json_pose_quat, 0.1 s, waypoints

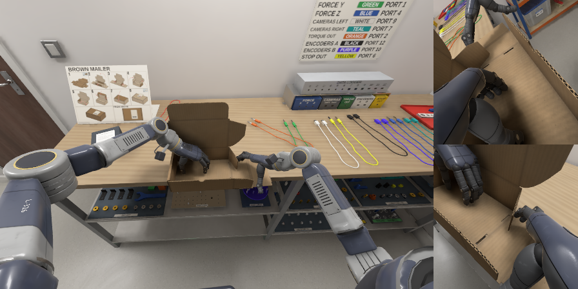R 499 -159 911, -16 44 -88, 94 34 0, 96, tips 15 -37 106, 21 130 107, 3 131 108, -13 130 104, -30 124 85. L 555 46 898, -9 -2 -100, 3 100 -2, 73, tips 15 -3 124, 21 -90 125, 4 -90 125, -13 -90 122, -28 -92 108. Base. Head -5 44. Camera 113 -8 1471, 72 -6 -69, -9 -100 0
{"right": {"position": [0.499, -0.159, 0.911], "rotation": [0.200, -0.557, -0.794, -0.139], "gripper": 0.096, "thumb": [0.015, -0.037, 0.106], "index": [0.021, 0.130, 0.107], "middle": [0.003, 0.131, 0.108], "ring": [-0.013, 0.130, 0.104], "little": [-0.030, 0.124, 0.085]}, "left": {"position": [0.555, 0.046, 0.898], "rotation": [0.046, -0.014, -0.999, 0.011], "gripper": 0.073, "thumb": [0.015, -0.003, 0.124], "index": [0.021, -0.090, 0.125], "middle": [0.004, -0.090, 0.125], "ring": [-0.013, -0.090, 0.122], "little": [-0.028, -0.092, 0.108]}, "base": [0.000, 0.000, 0.000], "head": [-0.089, 0.768]}

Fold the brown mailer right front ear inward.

{"right": {"position": [0.500, -0.159, 0.911], "rotation": [0.204, -0.553, -0.796, -0.138], "index": [0.022, 0.129, 0.108], "middle": [0.004, 0.131, 0.108], "ring": [-0.012, 0.130, 0.105], "little": [-0.031, 0.124, 0.084]}, "left": {"position": [0.552, 0.048, 0.885], "rotation": [0.050, -0.014, -0.999, 0.000], "gripper": 0.070, "thumb": [0.017, -0.006, 0.125], "index": [0.021, -0.091, 0.125], "middle": [0.003, -0.091, 0.127], "ring": [-0.013, -0.091, 0.122], "little": [-0.027, -0.092, 0.109]}, "base": [0.000, 0.000, -0.001]}
